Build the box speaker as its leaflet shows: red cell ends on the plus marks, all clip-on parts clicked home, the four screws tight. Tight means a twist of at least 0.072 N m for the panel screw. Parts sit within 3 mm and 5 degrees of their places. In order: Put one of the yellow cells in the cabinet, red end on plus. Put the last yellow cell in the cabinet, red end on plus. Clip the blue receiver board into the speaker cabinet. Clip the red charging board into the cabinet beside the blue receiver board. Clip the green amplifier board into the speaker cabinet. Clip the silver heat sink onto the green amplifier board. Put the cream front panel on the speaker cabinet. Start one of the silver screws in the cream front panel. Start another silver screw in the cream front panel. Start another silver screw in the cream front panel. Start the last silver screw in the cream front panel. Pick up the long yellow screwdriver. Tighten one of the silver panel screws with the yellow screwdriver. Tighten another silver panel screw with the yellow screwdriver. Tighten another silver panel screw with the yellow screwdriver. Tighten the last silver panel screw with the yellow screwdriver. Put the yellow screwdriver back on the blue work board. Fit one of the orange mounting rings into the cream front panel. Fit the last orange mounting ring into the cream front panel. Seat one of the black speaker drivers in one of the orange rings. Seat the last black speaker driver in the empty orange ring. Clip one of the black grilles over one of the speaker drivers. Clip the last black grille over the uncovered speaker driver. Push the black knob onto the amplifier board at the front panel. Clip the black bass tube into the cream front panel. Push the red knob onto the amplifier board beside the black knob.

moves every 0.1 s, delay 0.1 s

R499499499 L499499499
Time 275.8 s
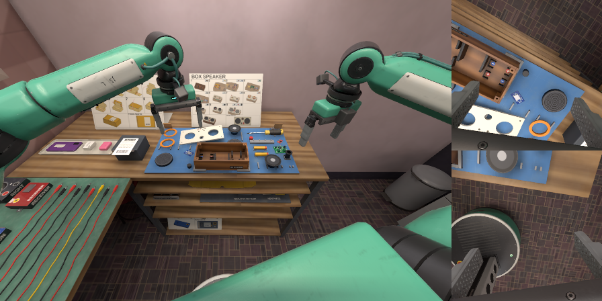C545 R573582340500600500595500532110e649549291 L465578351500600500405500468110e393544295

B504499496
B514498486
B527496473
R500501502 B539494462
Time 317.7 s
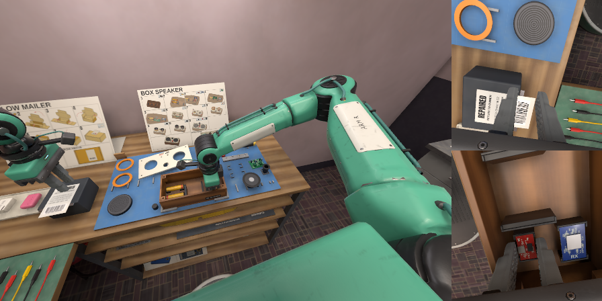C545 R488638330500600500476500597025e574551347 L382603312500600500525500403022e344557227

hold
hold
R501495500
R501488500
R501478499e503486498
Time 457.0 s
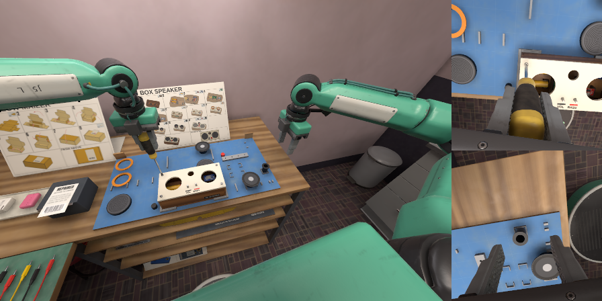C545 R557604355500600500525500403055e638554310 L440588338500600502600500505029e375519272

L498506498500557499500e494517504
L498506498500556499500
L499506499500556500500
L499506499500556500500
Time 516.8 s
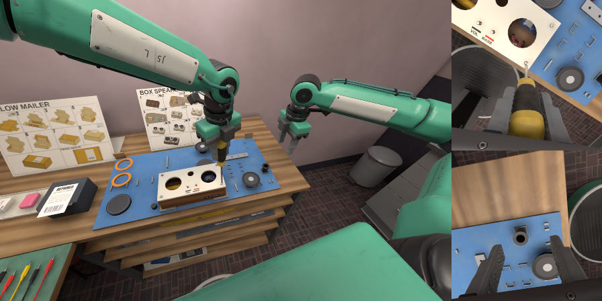C545 R557604355500600500525500403055e638554310 L497586328501600501572499569029e432488277

L499506499500468500500
L499511499500493500500
L499509499500523500500
L499508499500547501500
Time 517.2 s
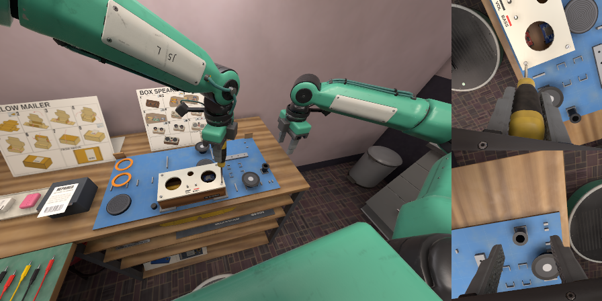C545 R556604355500600500525500403055e638554310 L497588329500600501532499595029e439484274

L499508499500557501500
L499508499500560500500
L498508498500560500500e476526520
L498508498500560500500e479526519
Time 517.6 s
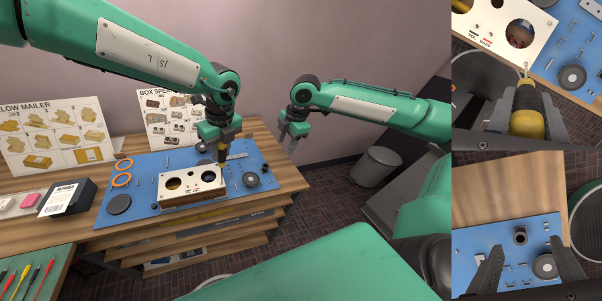C545 R556604355500600500525500403055e638554311 L497588329500600501588500547029e429491281

L499509499500560500500e481527518
L498509499500560500500e482528517
L498508499500552500500
L498508499500544500500
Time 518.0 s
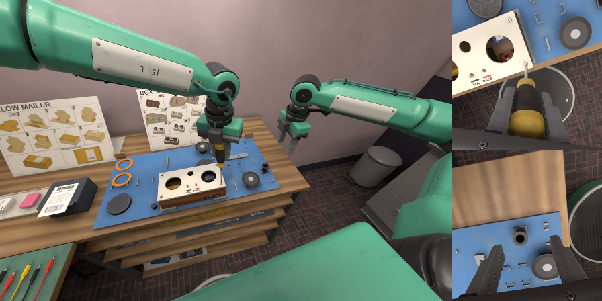C545 R557604355500600500525500403055e638554311 L497588329501600501589500455029e419503288

L499508499500541500500
L499505498500541500500
L498505498500541500500e493518509
L498505498499540500500e494517509
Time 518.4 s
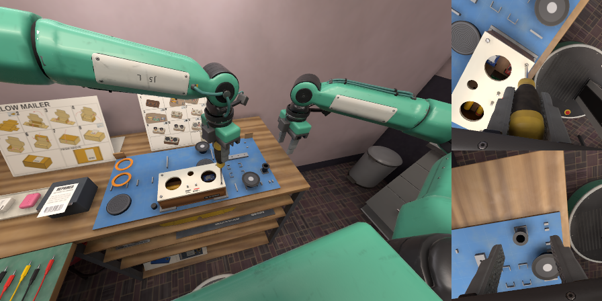C545 R557604355500600500525500403055e638554310 L497588329501600501555501416029e416508290

L498505498499540500500e494519509
L499499499500496500500e502500500
hold
hold
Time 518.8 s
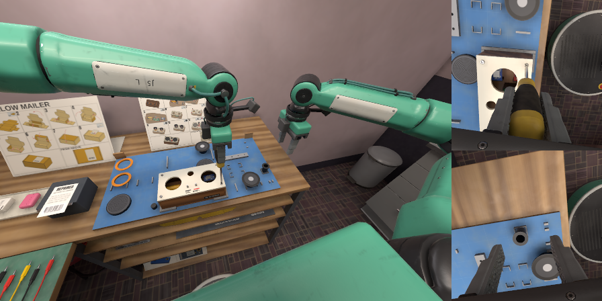C545 R557604355500600500525500403055e638554310 L497588329501600501524500403029e414511291

hold
hold
L499497500
R498499499 L500494500499500501500
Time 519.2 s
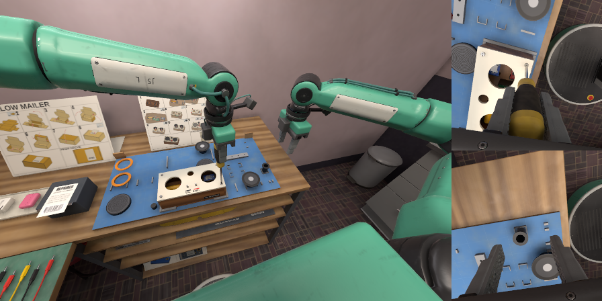C545 R557603355500600500525500403055e638554310 L497588329501600501532500405029e414510291

R494497498500500502500 L500490500
R488493496499500505500 L499486500500497499500
R477488494498500509500 L496483503501486492500
R465484494497500513500 L493484507502475487500
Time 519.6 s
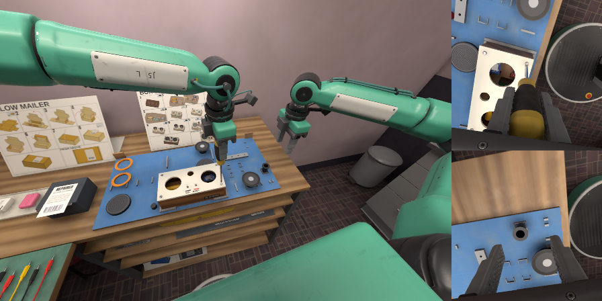C545 R553602354495600499525500403055e637554311 L497584329502600500536499407029e412509289

R455480493496500516500 L490490510501468483500
R450476492495500519500 L489497511498464480500e465506488
R449475491495500520500 L490501511495463478500e465510489
R449475491495500520500 L490502511493464478500e466513489
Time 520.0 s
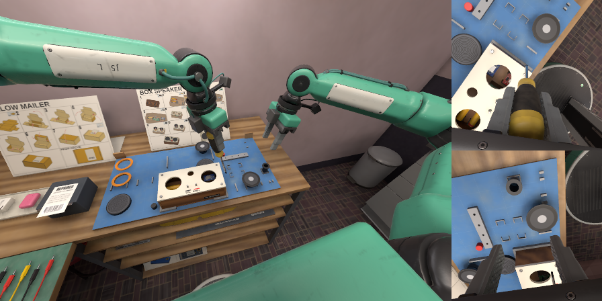C545 R537594352474596493525500403055e634553315 L494581333524597506570487430029e402509285

R448474491495500521500e487498513 L490501511491465477500e467516490
R449474491495500520500 L489501511488466477500
R453477492496500518500 L489500511486468476500
R460483493497500516500 L489501510485471476500
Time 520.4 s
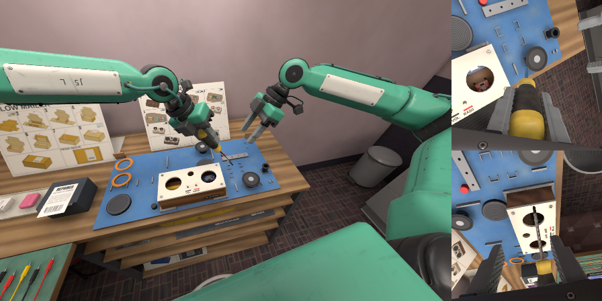C545 R515584348448584486525500403055e629552320 L490582339550585513585453476029e387515280

R467491493497500512500 L491500508487478481500
R471498493498500508500 L494499505490485487500
R475505494499500506500 L498499502494493493500
R477511494e486502511
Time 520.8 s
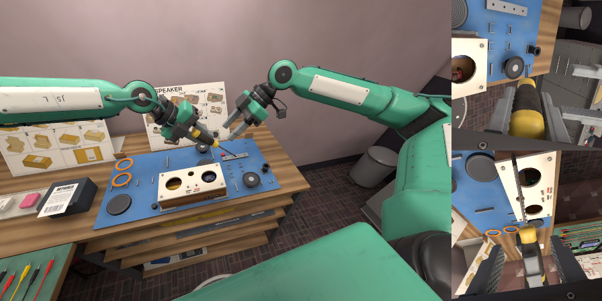C545 R500580346434573483525500403055e624554325 L487582343568571518570430515029e378524277

R479515494500500502500 L500499499500500500500
R481516494
R485514495
R490509496
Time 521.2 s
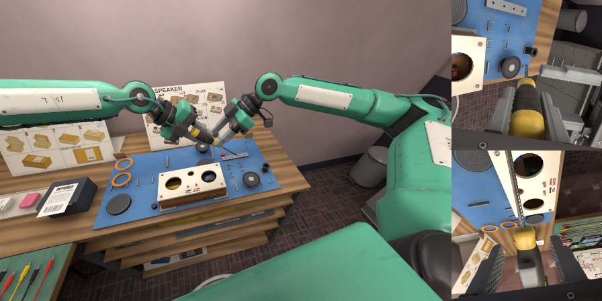C545 R490587343431570482525500403055e617556330 L487582343569570518568429518029e377524277

R495504497
R498501498500500500460
R499499498500500500460
R500499499500500500460
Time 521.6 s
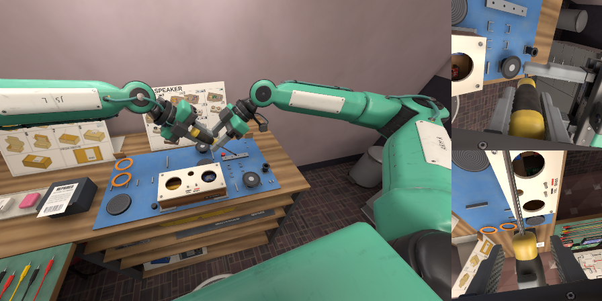C545 R488589343431570482525500403036e616556331 L487582343569570518568429518029e377524277

R500499499500500500472
hold
hold
L499499498500499500526
hold
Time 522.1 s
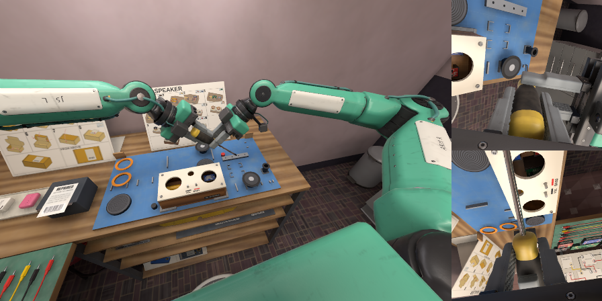C545 R489589343431570482525500403027e616556331 L487582343569570518568429518029e378524277

hold
hold
L498497498
L495494497
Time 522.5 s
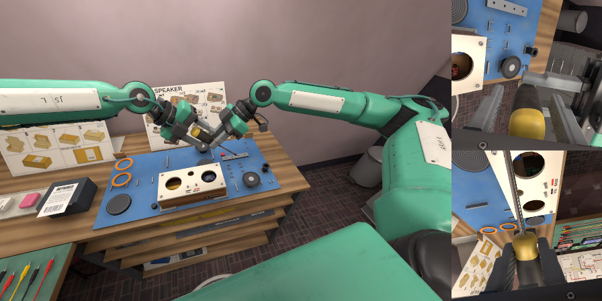C545 R489589343431570482525500403027e617556331 L487582343569570518568429518055e377524276

L488488495
L480480494
L472478492500500501500
L465482489500501503500
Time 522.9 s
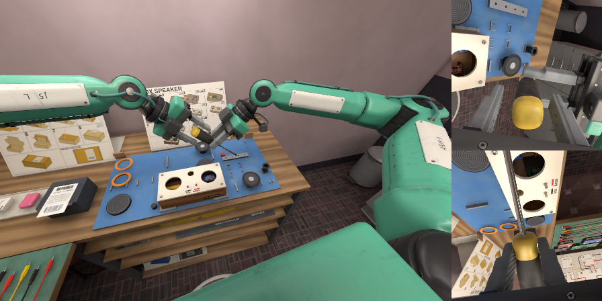C545 R489589343431570482525500403027e616556331 L482577342569570518568429518055e374523272

R501500501503497499500 L460491487499501505500
R503503506509492499500 L456501486498500508500e483496476
R507506512516484498500 L452511485497500510500e485495476
R511509519523476496500 L448516483497500512500
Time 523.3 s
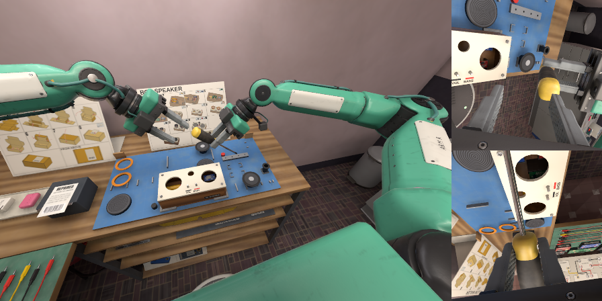C545 R490590345433573483533508406027e616557331 L463574336562577517574436519055e364521259

R514512524528469495500 L446519482496500513500
R515513525529466495500 L445519482496500514500
R515513526527465495500e490499506 L446519483497500514500
R515512526526463494500 L446518483497500513500e490500478
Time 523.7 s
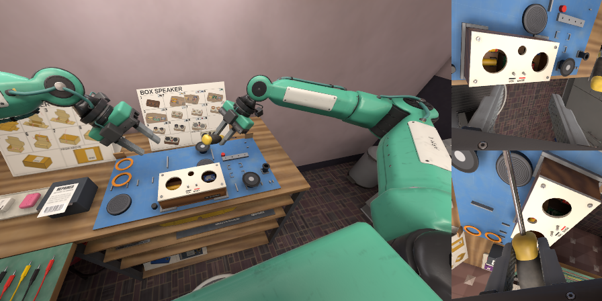C545 R495595354444582485567534434027e614558333 L443581330549586513583450522055e359521250

R515511525524462494500 L446518483496500513500
R516511525523461493500 L445518483496500514500
R516513526521460493500 L445519482496501514500
R515512526520460493500 L445518483497501514500
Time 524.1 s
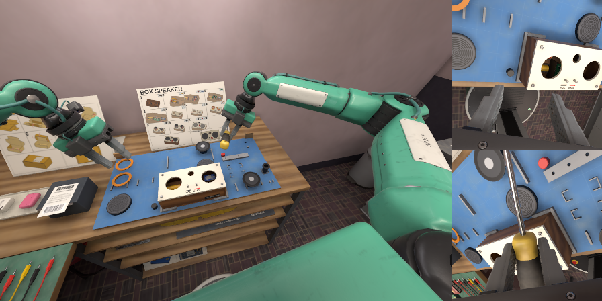C545 R502601367461591490592540503027e608558336 L417590322529595508592470524055e353523237

R515512526518459492500 L445517483497500514500e489513482
R516511526516458491500 L446517483497500513500
R516511526514458491500 L451516485497500512500e491515486
R516512526512457491500 L459513487497500511500e492517489
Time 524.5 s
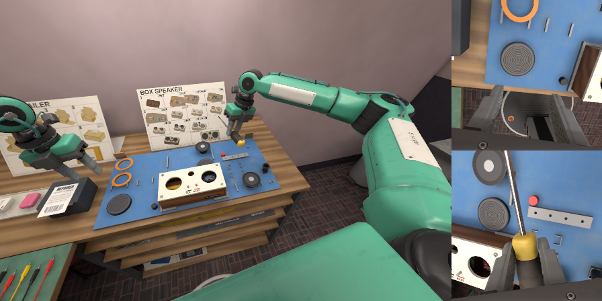C545 R508606377475597493578525557027e605559338 L397597316514599504596486525055e349527231

R516513526511457490500e484496507 L470509490498500508500
R516515525509457490500 L479506493499500506500
R516519525507458490500 L488503495499500504500
R515526523504461490500 L496500498
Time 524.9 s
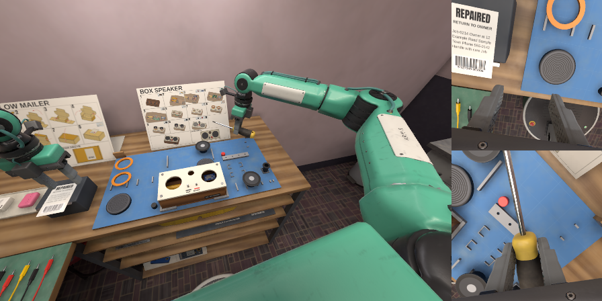C545 R515611389492600498530505595027e599557341 L383601311502600501597498525055e347532225

R512532519503468492500
R509535514502476494500e487509505
R506537508501485496500
R503535503501492498500
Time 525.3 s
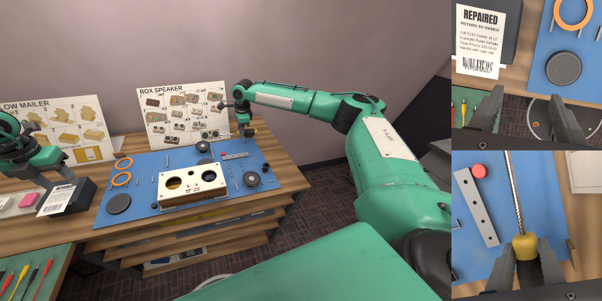C545 R520627398506600501479500598027e592562343 L381601311500600500597500525055e347532225

R501530500
R500520500
R500511499
hold
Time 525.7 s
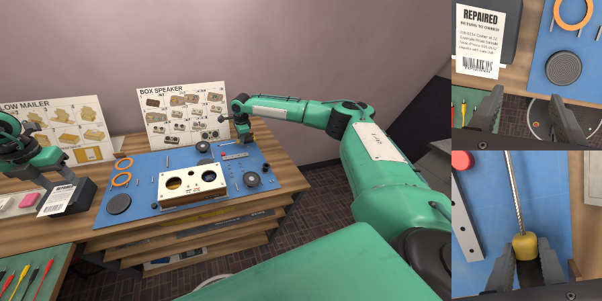C545 R520638398506600501475500597027e591567343 L381602311500600500597500525055e347532225

hold
hold
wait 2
R502499500
L501499500
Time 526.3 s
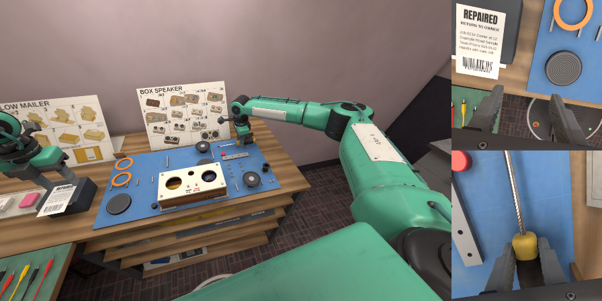C545 R520639398506600502475500597027e591567343 L381602311500600500597500525055e347532225

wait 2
L501499499
hold
R501500499500499499500
R502502499501498498500
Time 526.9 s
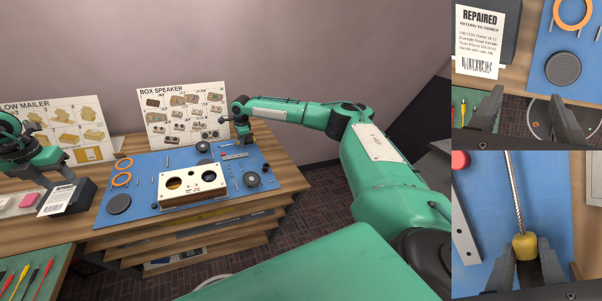C545 R521639399506600502475500597027e591567343 L382602311500600500597500525055e347532226

R502503500
R501504499
R500505499
R500505499
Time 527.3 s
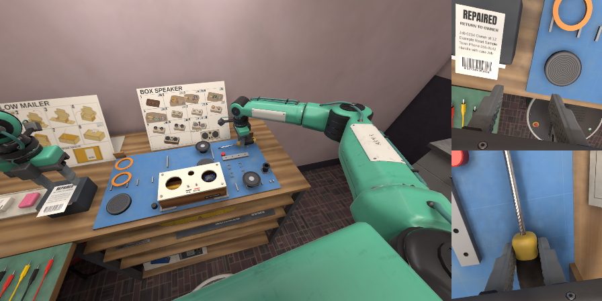C545 R521641399508600503474500596027e591568343 L382602311500600500597500525055e347532226

R501504499
R501499499
hold
hold
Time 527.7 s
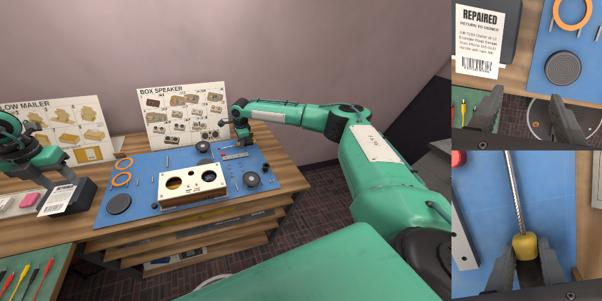C545 R521642399508600503474500596027e591568343 L382602311500600500597500525055e347532226

hold
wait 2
R501499499500500500519
hold
hold
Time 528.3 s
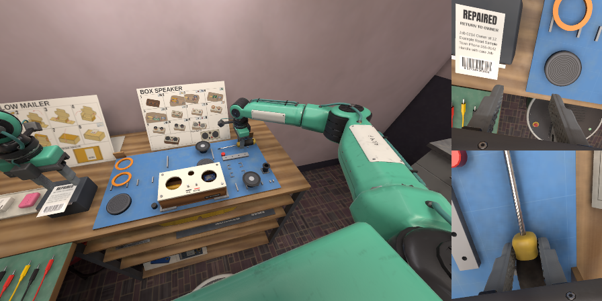C545 R521642399508600502474500596046e591568343 L382602311500600500597500525055e347532226

hold
R500499500 L501499499500500500537
R500495500 L502501502
R500490499 L503505507
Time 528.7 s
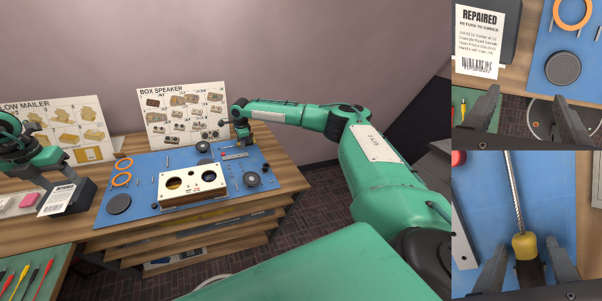C545 R521642399508600502474500596046e591568343 L382602311500600500597500525074e347532226

R501481499 L505511515499500500500
R501473498 L507517524
R505469493 L511523533498500500500
R512470486 L513528540498500499500
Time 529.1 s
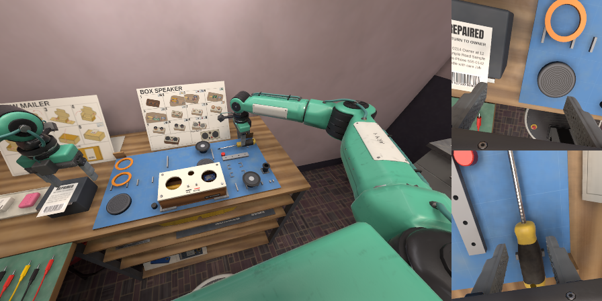C545 R522631398508600503474500596046e593564343 L385609322500600498597500525092e350533239

R521473476499500501500 L514533542498500499500
R527475468e536488484 L513536540499500500500e522514552
R531476462499500502500e541488480 L511537533499500500500e520516543
R532476460499500502500 L508534523e516518533
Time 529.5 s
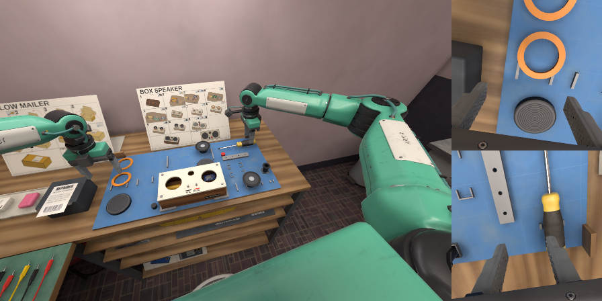C545 R532620385506600502474499596046e608559336 L389624339501600494597500525092e358538259

R533477459499500502500 L504526515500500500500
R532476459499500502500 L502516509
R532477460498500502500 L501507504
R532477461498500502500
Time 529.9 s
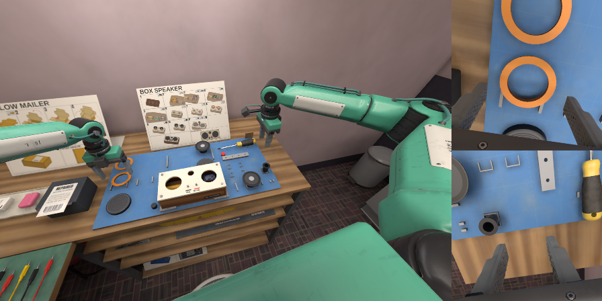C545 R546611369503600501474499596046e626557323 L391633344502600494597500525092e361543265

R528479465 L500500499
R523482469499500501500
R516487479
R510492487
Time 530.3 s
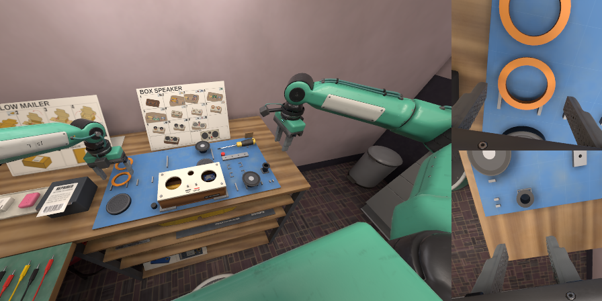C545 R556603357501600501474500596046e637556312 L391633344501600494597500525092e361543266

R505496493
R502498496
hold
hold
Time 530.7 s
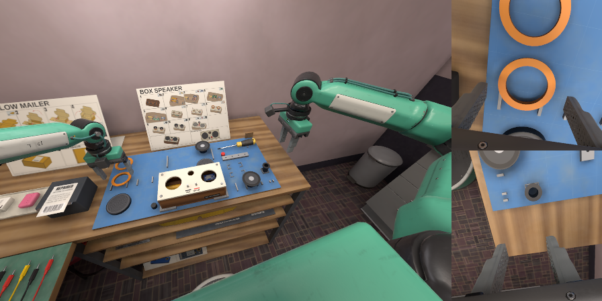C545 R557602355501600500474500596046e638556311 L391633344501600494597500525092e361543266

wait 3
L499499499
hold
hold
L500502499
L500505499
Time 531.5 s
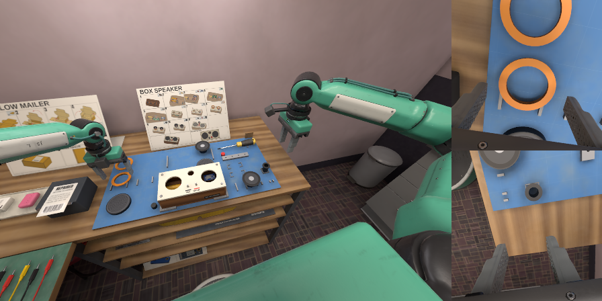C545 R557602355501600500474500596046e638556311 L390633344501600494597500525092e361543266

L500510500
L499513500
L499511500
L499507500
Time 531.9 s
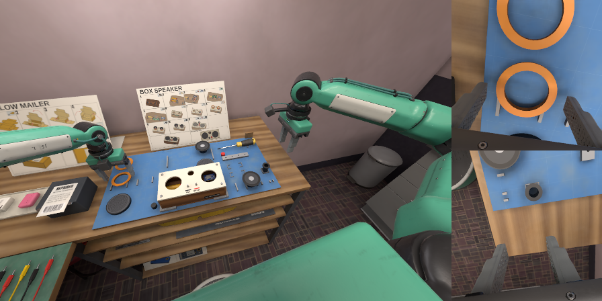C545 R557602355501600500474500596046e638556311 L390637344502600494597500525092e361545267

hold
hold
L500499498501500500460
L500499498501500500460
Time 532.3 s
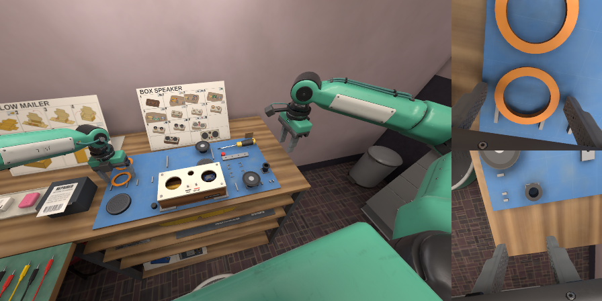C545 R557602355501600500474500596046e638556311 L390639345501600494597500525092e362546267

L500499499500500500460
L500499500500500500490
L500500499500500500490
L500499499500500500490
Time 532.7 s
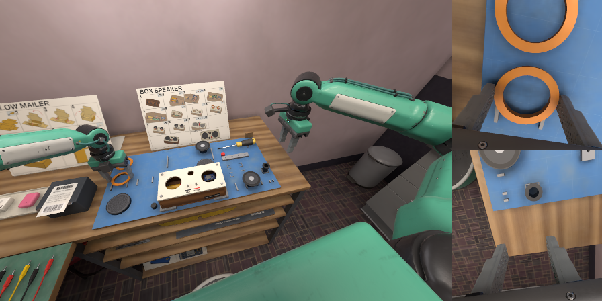C545 R557602355501600500474500596046e638556311 L390639344501600494597500525075e361546267

hold
L500499499
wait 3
L500494499
L501487499
L508479498501501500500
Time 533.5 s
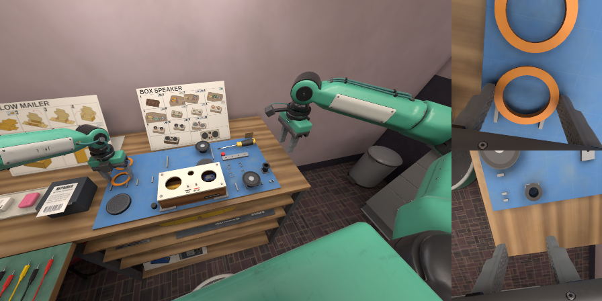C545 R557602355501600500474500596046e638556311 L390638344501600494597500525075e361545266

L517474497
L532474496501502500500
L544476496501503500500e512483510
L551477496502503500500e515482513
